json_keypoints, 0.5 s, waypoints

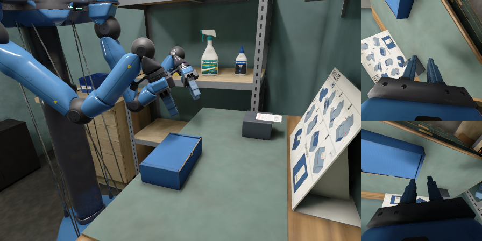R 519 159 1052, 25 26 -93, -73 68 -1, 30. L 446 381 1038, 65 -19 -73, -57 51 -64, 30. Base. Camera 1040 -354 1320, -63 67 -39, 74 67 -5
{"right": {"points": [488.3, 127.1, 1163.9, 536.9, 141.5, 1052.3, 500.2, 175.7, 1052.0]}, "left": {"points": [367.6, 404.1, 1126.2, 431.7, 393.6, 1022.2, 460.0, 368.1, 1054.1]}, "base": [0.0, 0.0, 0.000]}

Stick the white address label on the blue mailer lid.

{"right": {"points": [488.7, 128.0, 1163.5, 537.2, 142.3, 1051.8, 500.5, 176.4, 1051.5]}, "left": {"points": [368.0, 405.0, 1125.5, 432.0, 394.4, 1021.6, 460.3, 368.9, 1053.5]}, "base": [9.0, 90.0, -0.289]}
